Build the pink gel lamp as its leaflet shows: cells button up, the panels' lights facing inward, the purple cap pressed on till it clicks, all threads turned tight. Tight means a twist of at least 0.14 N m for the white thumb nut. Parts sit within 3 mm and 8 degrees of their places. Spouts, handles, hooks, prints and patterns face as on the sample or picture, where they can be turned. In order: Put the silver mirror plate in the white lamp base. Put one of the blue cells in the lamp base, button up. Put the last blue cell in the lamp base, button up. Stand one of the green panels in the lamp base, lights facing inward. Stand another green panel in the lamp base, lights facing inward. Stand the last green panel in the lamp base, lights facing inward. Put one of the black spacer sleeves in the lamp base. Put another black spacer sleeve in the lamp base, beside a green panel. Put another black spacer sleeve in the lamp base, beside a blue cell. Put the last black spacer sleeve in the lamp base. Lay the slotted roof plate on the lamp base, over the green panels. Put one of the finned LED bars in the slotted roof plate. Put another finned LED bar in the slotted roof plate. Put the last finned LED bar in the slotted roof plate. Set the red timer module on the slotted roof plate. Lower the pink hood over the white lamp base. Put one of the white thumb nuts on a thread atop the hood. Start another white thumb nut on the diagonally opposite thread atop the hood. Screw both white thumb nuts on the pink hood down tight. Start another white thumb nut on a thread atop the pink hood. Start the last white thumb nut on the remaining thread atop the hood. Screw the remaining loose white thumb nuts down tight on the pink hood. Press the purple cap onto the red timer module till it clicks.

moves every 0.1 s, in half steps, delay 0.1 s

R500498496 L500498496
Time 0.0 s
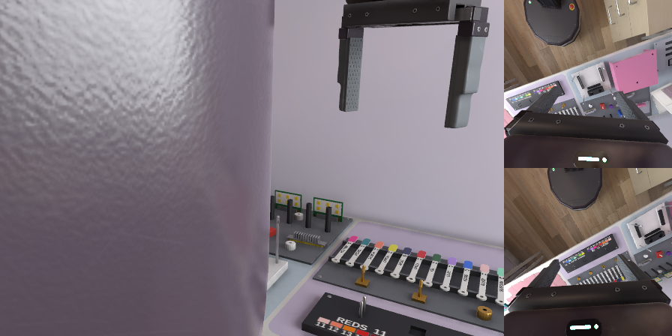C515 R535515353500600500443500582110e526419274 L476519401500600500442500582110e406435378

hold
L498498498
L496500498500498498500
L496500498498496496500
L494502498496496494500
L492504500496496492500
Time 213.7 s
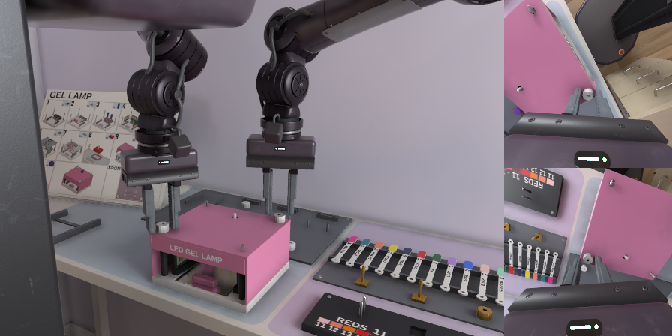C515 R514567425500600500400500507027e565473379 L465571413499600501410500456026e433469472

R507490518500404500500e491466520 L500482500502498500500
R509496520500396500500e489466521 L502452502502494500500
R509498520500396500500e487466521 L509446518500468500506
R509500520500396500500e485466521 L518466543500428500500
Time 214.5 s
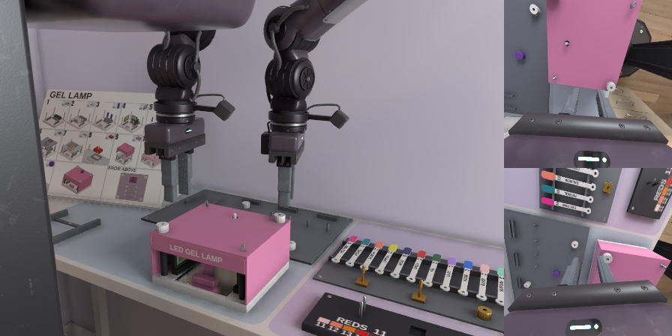C515 R517567434500600500486500401034e560458387 L470561428499600500468500405032e423462473

R511528517500396500500e463484528 L527498563500390500500
R509534520500396500500e465500522 L527500565502392500500
R507540520502396500500e477528511 L527500565502392500500
R509544518502396500500e484550503 L527498565502392500500
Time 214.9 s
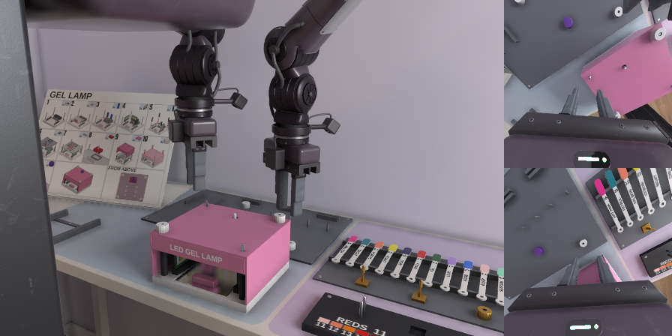C515 R519575440500600500568500427034e552457393 L477562444499600499557500418032e417462473

R509542514500410500500e484552501 L527498565502392500500
R507534510500432500500e486542499 L527498563502392500500
R504520506502458500500e490530501 L527500563500392500500
R502508502502482500500e494514500 L527502565500392498500
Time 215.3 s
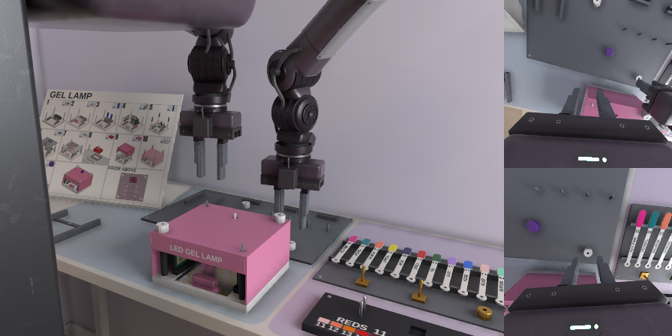C515 R521582443500600500595500469034e550465392 L482562457499600499597500476032e417463472

R500500498e496506502 L527508565502392500500
L527512563502392500500
L527516565502392500500
R500498496500500500500 L527524565500392500500
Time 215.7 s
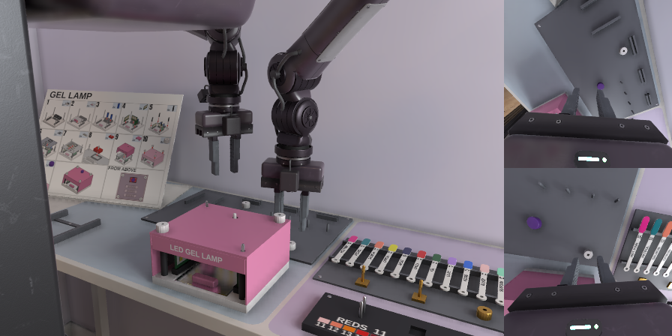C515 R521583443500600500596500473034e550466392 L489565474500600500577500563032e421467472

L527530565500392500500
L525536565502392500500
L525544565502392500500e554532489
L527552563500392500500e567534484
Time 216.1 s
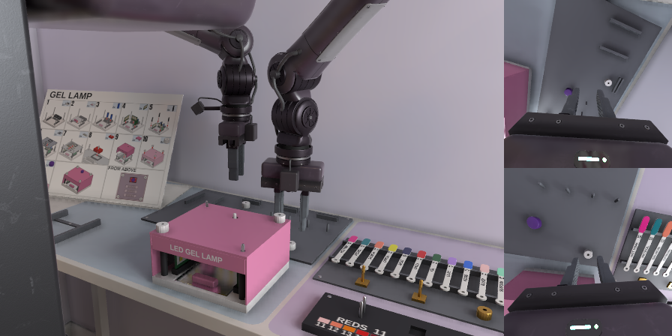C515 R521583443500600500596500473034e550466392 L494573489500600500506500600032e429474470

L525550555502406500500
L516542541502428500500
L509526524502456500500
L502508508502482500500
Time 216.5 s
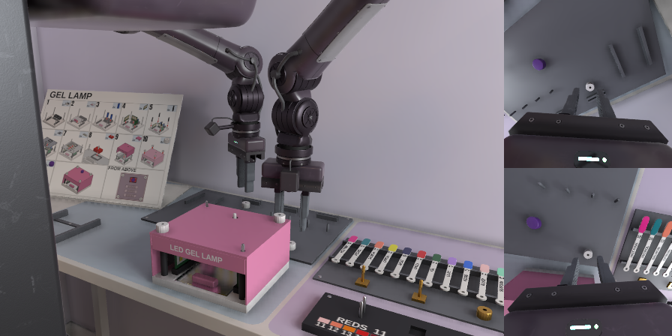C515 R521583443500600500596500473034e550466392 L498583499500600500452500588032e440480467

hold
R500498498 L498496498500500500500
L500498498
hold
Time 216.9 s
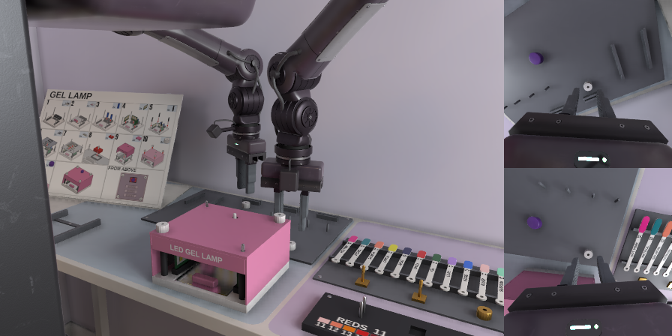C515 R520583443500600500596500473034e549466392 L498583500500600500450500587032e441480467

hold
hold
hold
R500498494 L500496496
hold
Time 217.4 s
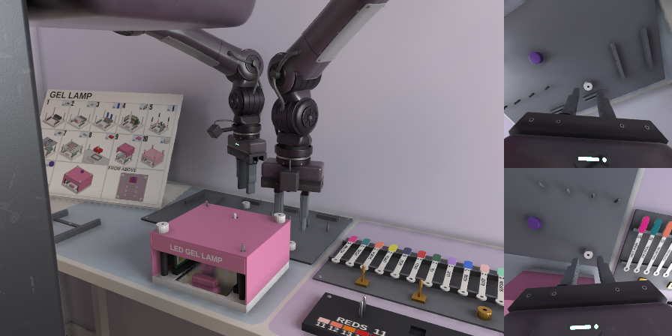C515 R521583443500600500596500473034e550466392 L499583500500600500451500587032e441480467

hold
hold
hold
R502520498e492526496
R502542498e484548495
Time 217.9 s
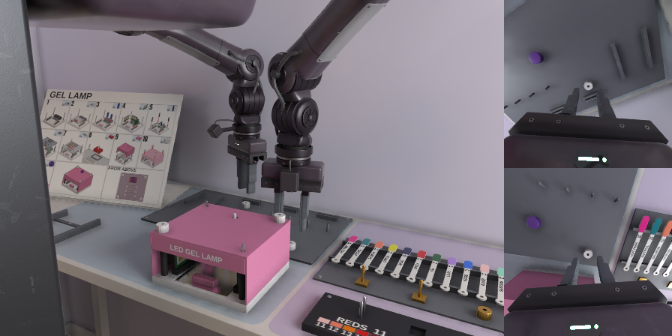C515 R521583443500600500596500473034e550466392 L499583500500600500451500587032e441480467

R500546496e480546495
R500536498502500500467e482536497
R502518498e490524497 L498496496
R502504496
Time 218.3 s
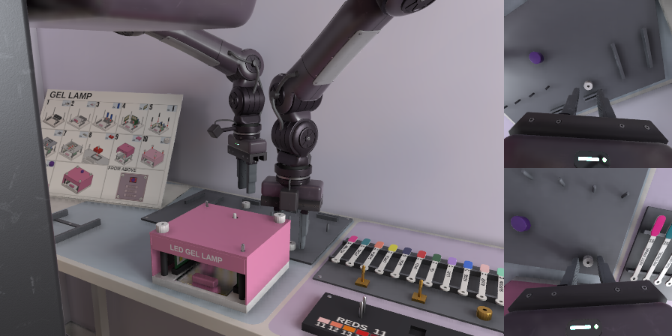C515 R521593443500600500596500473033e547476391 L499583500500600500451500587032e441480467

R500498496500500500500
hold
hold
hold
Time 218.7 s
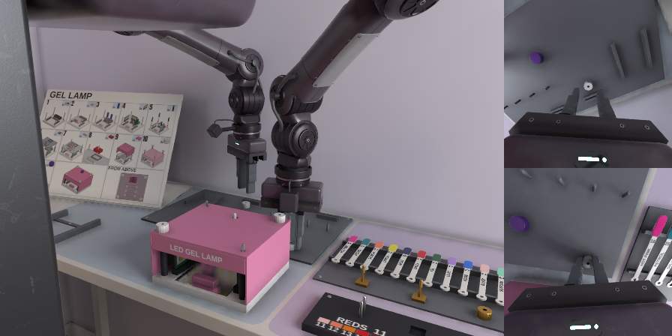C515 R521593443500600500596500473018e547476391 L498583500500600500451500587032e440480467

L500498496
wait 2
R502466496500484500500
R500430494500462500500
R495402484500434500500
R486390469500410500500
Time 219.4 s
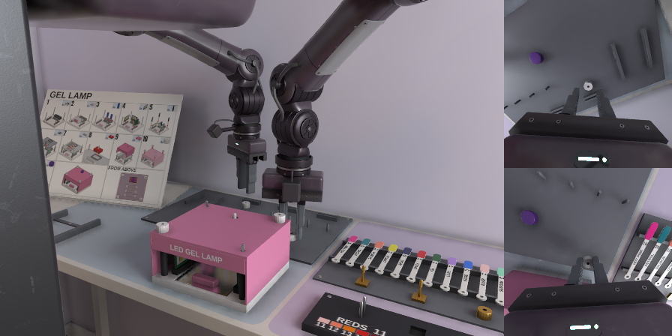C515 R521585443500600500599500487018e550470391 L499583500500600500451500587032e441480467

R477404449500398500500
R468428432498392500500
R460454418498390500500e498426500
R457474408500390500500
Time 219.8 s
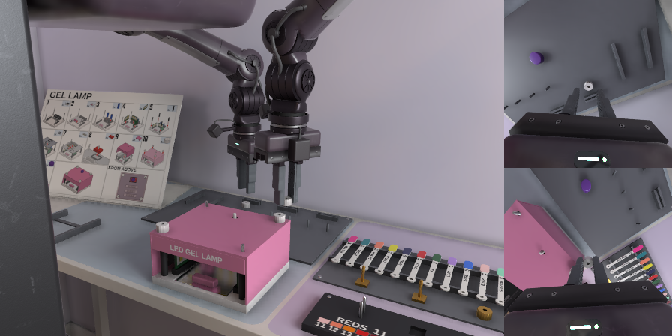C515 R516565433500600501582500557018e556449390 L499583499500600500451500587032e441480467

R453490402500390500500e494470500
R451498398500390500500e494490502
R451504398498392500500e486498509
R455508404498396500500e487508511
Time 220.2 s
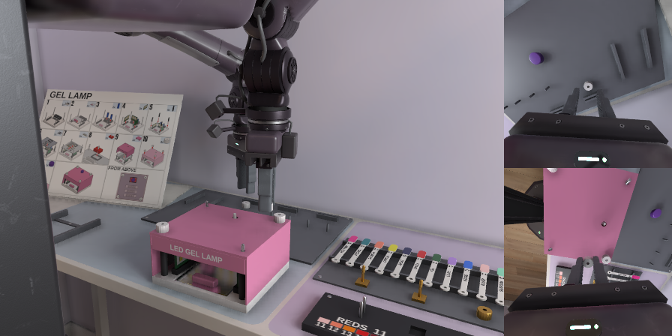C515 R506562412500600501512499599018e555440390 L498583499500600500451500587032e441480467

R464516426500418500500e492524508
R475520449500444500500e500536504
R489512473500470500500e504528500
hold
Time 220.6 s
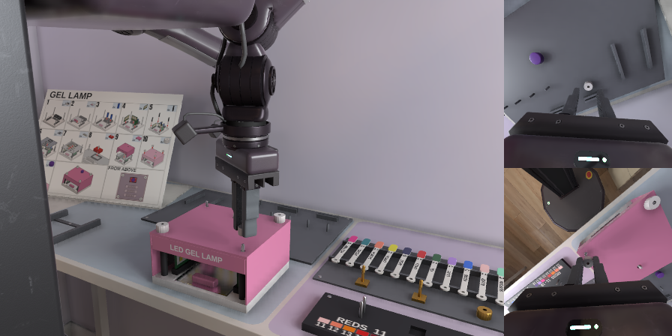C515 R498565396500600500451500587018e552445393 L498583499500600500451500587032e441480466

hold
hold
hold
R500500498
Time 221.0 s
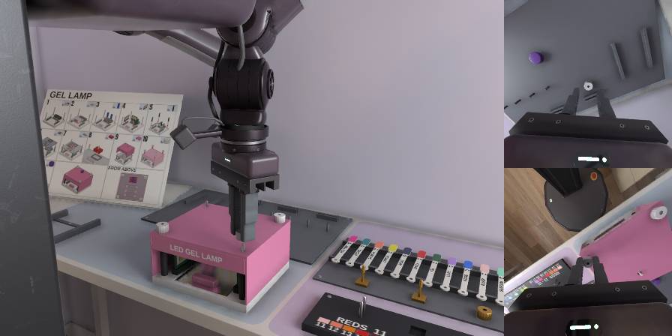C515 R498566395500600500448500585018e553446392 L499583499500600500451500587032e441480467

hold
R500502500
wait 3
R500500496
R500504498
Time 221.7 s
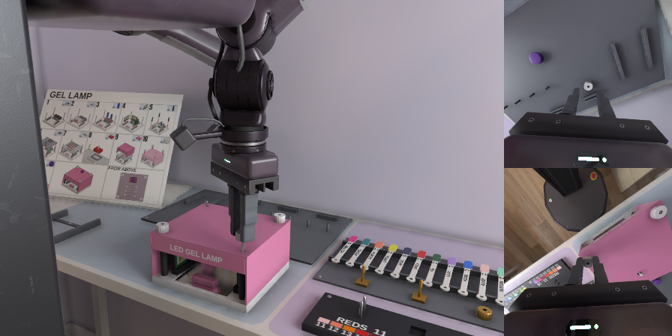C515 R498566396500600500448500585018e553446392 L499583499500600500451500587032e441480467

R500508498500500498500
R500510498
R500510498
R500510498
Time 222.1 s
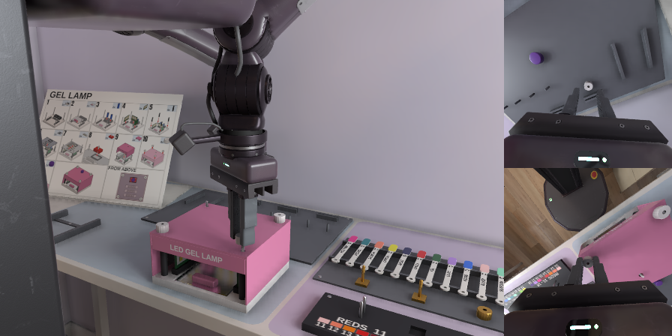C515 R498568396501600500448500585018e552448393 L499583499500600500451500587032e441480467

R500498498
R500494496
hold
hold
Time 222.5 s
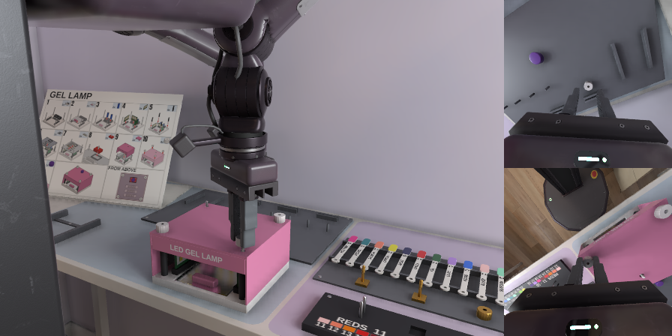C515 R498568396501600500448500585018e552448393 L499583499500600500451500587032e441480467

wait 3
R500500498
R498500500
R498502498
R498502498502498500500
hold
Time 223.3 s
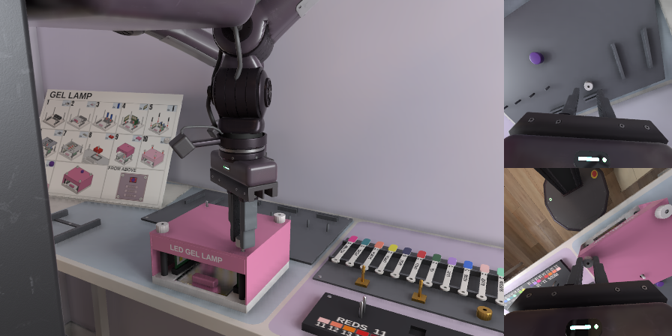C515 R498569396501600500448500585018e551448393 L499583499500600500451500587032e441480467

R500500498
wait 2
R500500498
R500502498e510510495
R500506498e514518493
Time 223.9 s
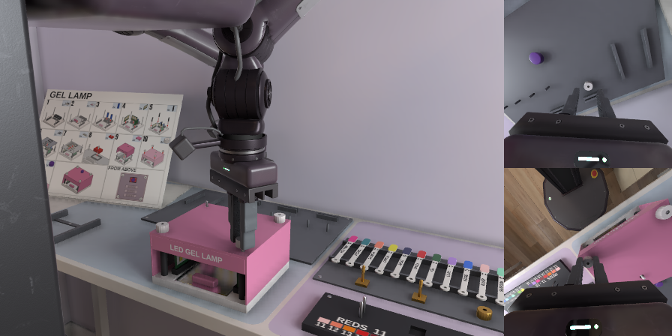C515 R498569396501600500447500585018e551448393 L498583499500600500451500587032e441480467

R500506498e514520491
R500506498e510514493
R500502498e506508496
hold
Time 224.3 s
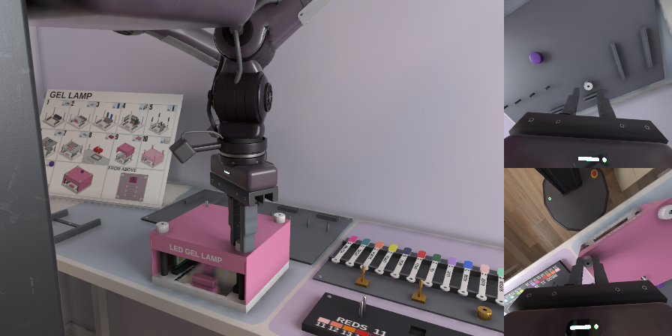C515 R498570396501600500447500585018e553452392 L499583499500600500451500587032e441480467

hold
hold
L500520498
L498542498
L498546496
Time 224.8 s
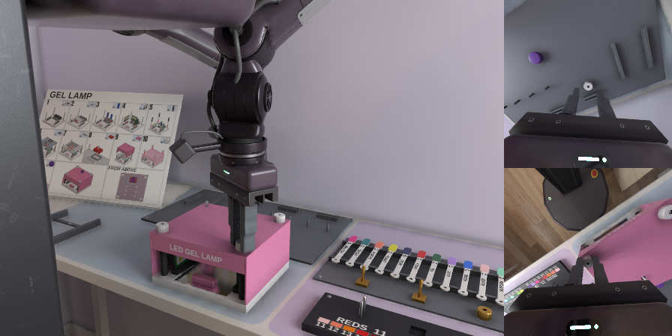C515 R498570396501600501447500585018e554453392 L498586499500600500451500587032e443482465

L500534496502500500467
L500518496
L498504498500500500500
hold
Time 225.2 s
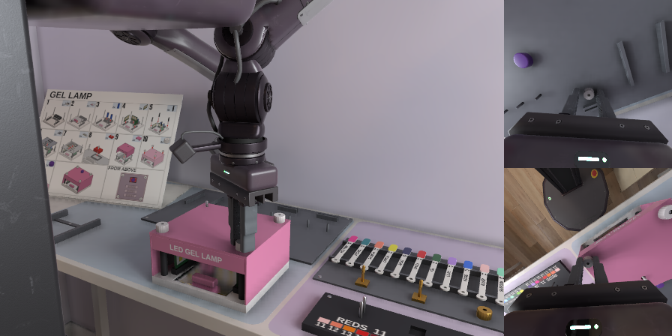C515 R498570396501600501447500585018e554453392 L499593499500600500451500587031e446485463

hold
hold
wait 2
L495472478
L488446459
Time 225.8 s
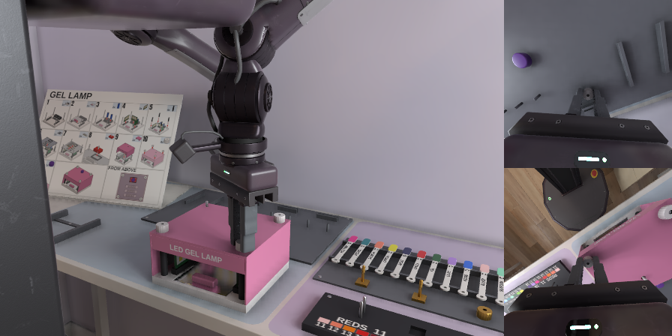C515 R498570396501600501447500585018e554453392 L498593500500600500451500587019e446485463

L479426439500498500500
L474418421
L471422405
L468432396500498500500
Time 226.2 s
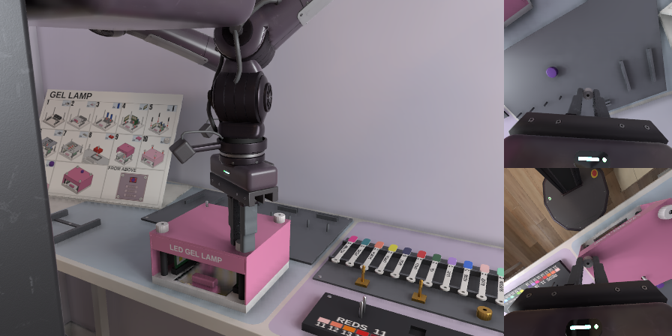C515 R498570396501600501447500585018e554453392 L494576485500600501450500586019e425479468

L466446388e456474508
L464460382498498500500e473458513
L459476376e482474507
L462488378498498502500e494494500
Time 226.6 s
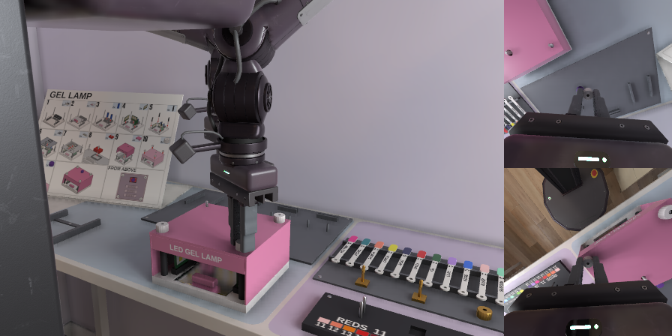C515 R498570396501600501447500585018e554453392 L487566464501600501448499586019e417474470

L469498401e504496502
L478502433e506498502
L490502464e504500502
L497502486
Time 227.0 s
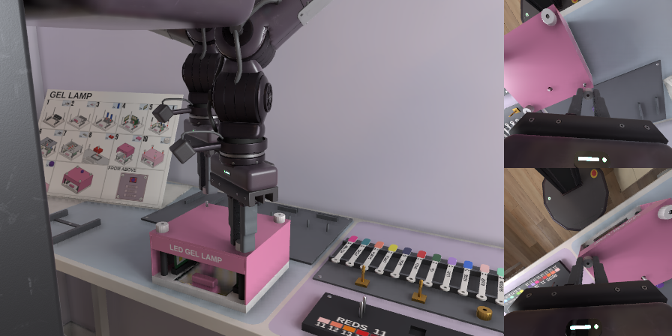C515 R498570396501600501447500585018e554452392 L481565443500600501448500585019e416473470

hold
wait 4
L500500498
hold
L500500498
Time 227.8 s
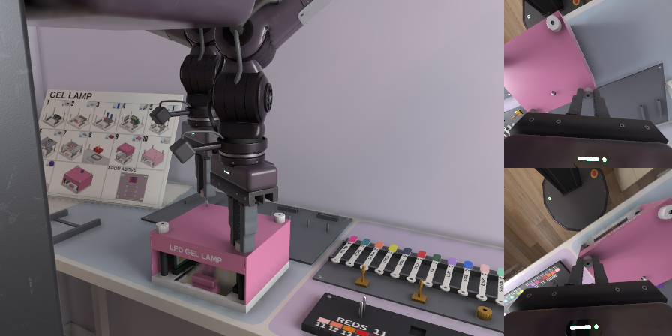C515 R498570396501600501447500585018e554452392 L480566442500600500448500585019e417473470

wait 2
L500500498
L500502498
L500506498
L500508498
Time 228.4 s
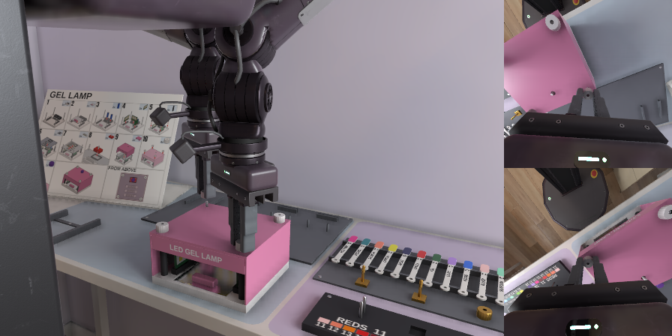C515 R498570396501600501447500585018e554452392 L480566442500600500448500585019e417473470

L500510498
L500510498
L500510498500500498500
L500510496
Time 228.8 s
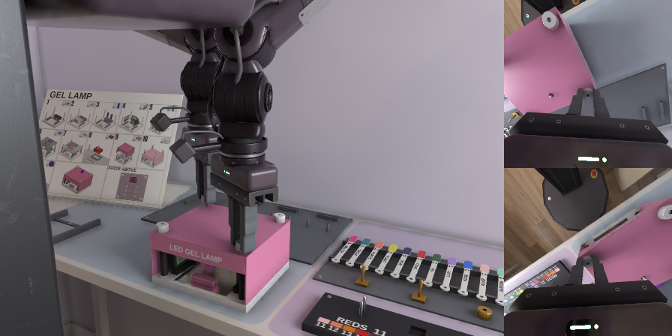C515 R498570396500600501447500585018e554452392 L480569442500600500448500585019e417474469

L500508496
hold
R500500498 L500498498
hold
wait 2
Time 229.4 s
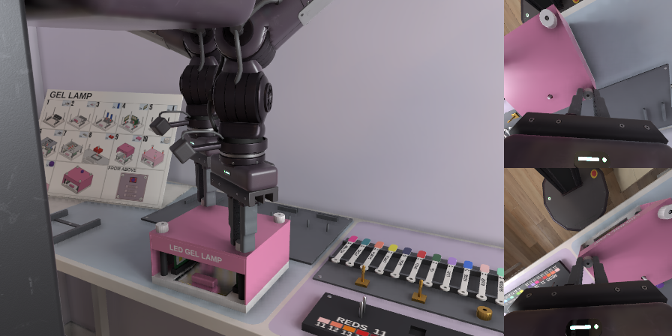C515 R498570396500600501447500585018e554453392 L480570442501600500448500585019e416475469

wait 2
R500500498500548500500 L500498498500548500500
R500500498500596500500 L500498498500596500500
R500500498500612500500 L500498498500612500500
R500500498500612500500 L500498498500612500500e514482507
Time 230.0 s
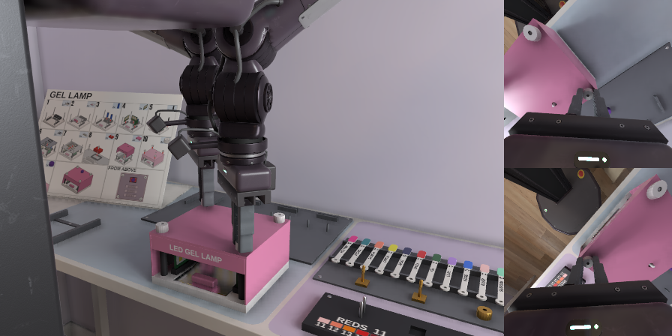C515 R498570396501600500491500600018e558458389 L480570442501600500491500600019e417473470

R500500498498614500500 L500498498500614500500
R500500498498614502500 L500500498500614500500
R500500498500614502500 L500500498500614500500
R500500498500614500500 L500500498500614500500e516480507
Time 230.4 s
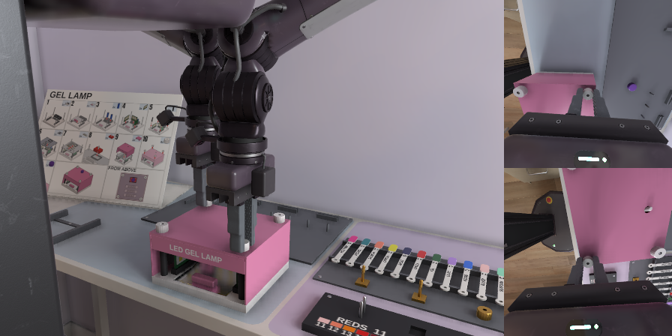C515 R498570396500600499569500572018e562467383 L480570442500600499570500572019e420470471

R500500498500614500500 L502500498500614500500
R500500500500614500500 L502500498500614500500
R500500500500614502500 L502500498500614500500
R500500500500614502500e509526476 L502500498500614498500e516480505
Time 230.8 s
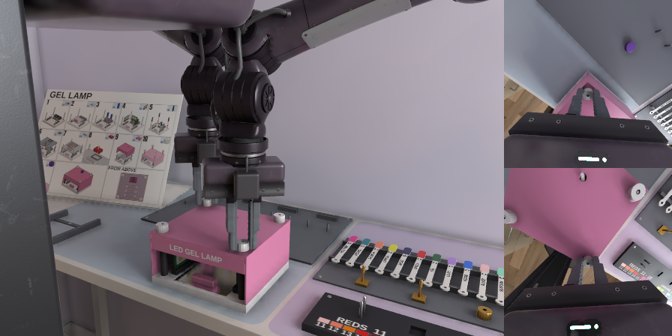C515 R498570396500600499600500505018e564473379 L480570442500600499600500504019e422467472

R500500500500614502500e503508490 L502500498500614498500
R500500500500614502500e506504492 L502500498500614500500
R500500498500614502500e504498496 L502500498500614500500
R502500498500612502500e504502494 L502500498500612498500
